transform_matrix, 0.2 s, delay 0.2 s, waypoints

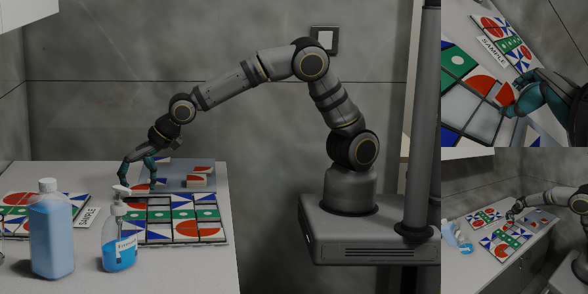R 585 67 957, 0 -1 -100, 100 -3 0, 46, tips 13 9 105, 18 68 105, 3 68 105. Base. Camera 416 1590 1490, -2 -96 -27, -100 2 1
matrix: 0.027 1.000 -0.002 0.585 1.000 -0.027 -0.009 0.067 -0.009 -0.002 -1.000 0.957; gripper: 0.046; thumb: 0.013 0.009 0.105; index: 0.018 0.068 0.105; middle: 0.003 0.068 0.105
base: 0.000 0.000 0.000

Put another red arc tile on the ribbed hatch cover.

matrix: -0.078 0.997 -0.001 0.593 0.997 0.078 -0.001 0.074 -0.001 -0.001 -1.000 0.946; gripper: 0.032; thumb: 0.013 0.020 0.103; index: 0.018 0.060 0.105; middle: 0.003 0.064 0.104
